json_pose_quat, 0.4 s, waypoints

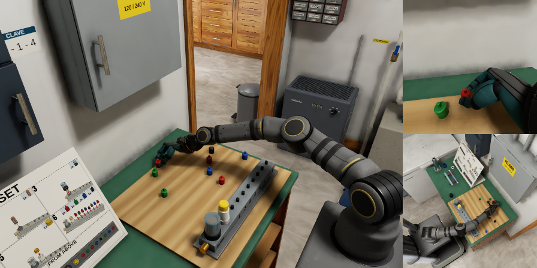R 744 -2 852, 29 68 -67, 90 -42 -4, 8, tips 13 25 105, 13 55 106, 5 36 62. Base. Camera 113 639 1579, 47 -68 -57, -83 -55 -2
{"arm": {"position": [0.744, -0.002, 0.852], "rotation": [0.232, -0.775, -0.484, -0.335], "gripper": 0.008, "thumb": [0.013, 0.025, 0.105], "index": [0.013, 0.055, 0.106], "middle": [0.005, 0.036, 0.062]}, "base": [0.000, 0.000, 0.000]}

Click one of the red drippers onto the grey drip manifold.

{"arm": {"position": [0.735, 0.000, 0.869], "rotation": [0.235, -0.770, -0.490, -0.333], "gripper": 0.000, "thumb": [0.014, 0.038, 0.100], "index": [0.015, 0.043, 0.101], "middle": [0.005, 0.037, 0.058]}}
